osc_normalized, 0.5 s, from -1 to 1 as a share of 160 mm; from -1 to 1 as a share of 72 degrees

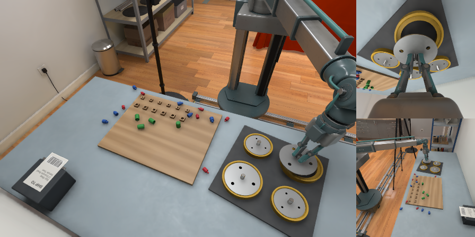R 938 268 73, 19 -17 -97, 67 74 0, 11. Base. Camera 1369 97 633, -58 -32 -75, -41 91 -7

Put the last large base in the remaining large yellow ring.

[-0.022, 0.060, -0.088, 0.002, 0.000, -0.013, 1.00, 0.000, 0.000, 0.000]
